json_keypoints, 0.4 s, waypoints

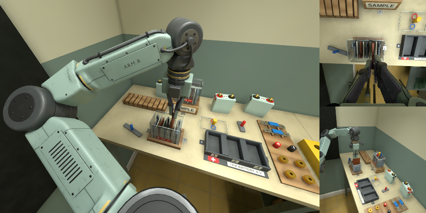R 553 -66 191, 3 0 -100, -31 -95 -1, 6. Base. Head -2 42. Camera 240 -3 498, 74 -3 -67, -3 -100 0
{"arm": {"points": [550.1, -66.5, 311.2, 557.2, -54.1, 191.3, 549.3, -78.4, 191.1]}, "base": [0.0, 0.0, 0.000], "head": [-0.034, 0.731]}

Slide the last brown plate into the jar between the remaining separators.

{"arm": {"points": [554.8, -68.7, 256.6, 558.8, -57.9, 136.7, 552.6, -76.9, 136.5]}, "base": [-0.1, 0.1, 0.000]}
